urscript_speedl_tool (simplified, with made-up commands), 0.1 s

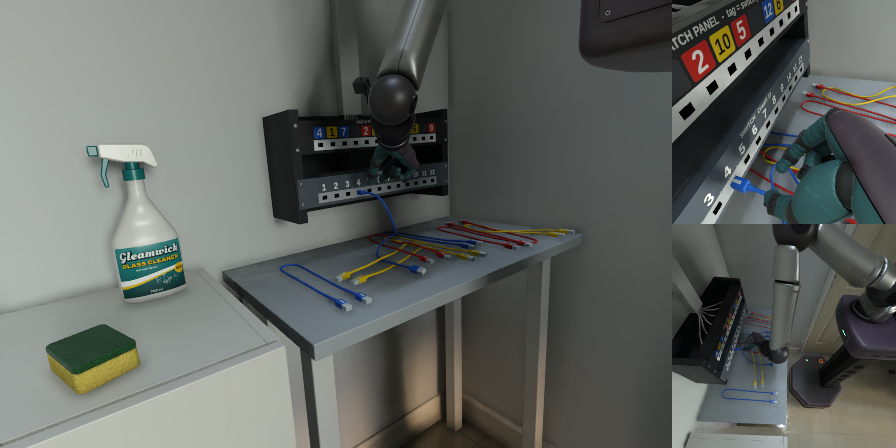R 88 66 792, -43 72 54, 78 0 62, 9, tips 15 30 124, 15 64 126, 6 43 74, -10 40 66, -21 39 59. Base. Camera 1031, -2 20 98, 100 8 0

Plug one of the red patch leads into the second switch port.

speedl(in_tool([-0.051, 0.019, -0.006, 0.77, -0.11, -0.87]), a=5)
rq_move(225)
set_thumb([0.000, 0.000, 0.000])
set_index([0.000, 0.000, 0.000])
set_middle([0.000, 0.000, 0.000])
set_ring([0.000, 0.000, 0.000])
set_little([0.000, 0.000, 0.000])
set_base([0.000, 0.000, 0.00])
